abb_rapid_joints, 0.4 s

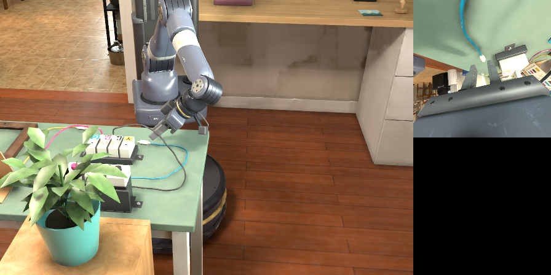R joints -9 50 58 -38 96 -56, 566 -61 45, -26 -66 -71, 93 -36 0, 26. Torso joints 326. Base. Camera 1804 -136 802, -83 16 -53, 18 98 0
MoveAbsJ [-8.6,49.9,58.5,-38.1,96.4,-56.0], vmax, fine, tool0;
g_MoveTo 26.4;
Set_torso [325.6];
Set_base [0.0,0.0,0.0];

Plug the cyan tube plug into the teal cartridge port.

MoveAbsJ [-7.8,49.9,59.9,-38.4,94.8,-55.8], vmax, fine, tool0;
Set_base [0.0,-0.1,0.0];
